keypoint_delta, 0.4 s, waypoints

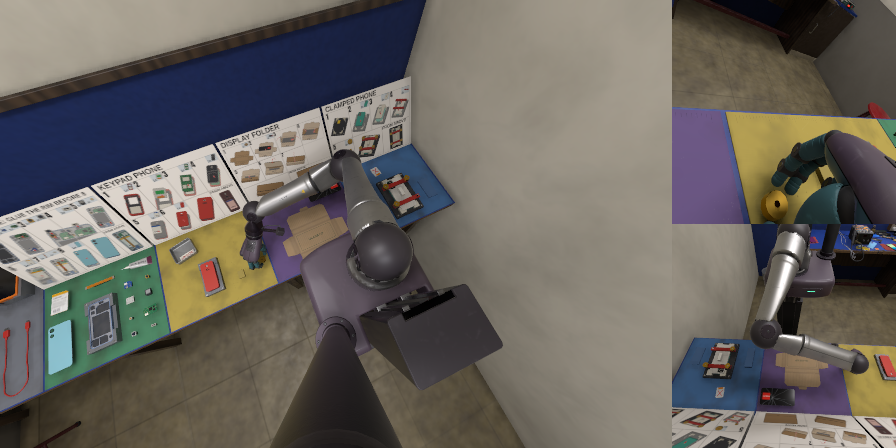R -304 911 201, -1 100 -3, -31 -3 -95, 32, tips 15 23 124, 24 70 125, 6 71 125, -10 40 66, -21 39 60. Base. Camera 932, 0 93 36, 100 0 0

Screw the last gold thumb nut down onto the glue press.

R500506499494499483505500519t500513498i499492499m500492499r500500498l501500498 B500500500
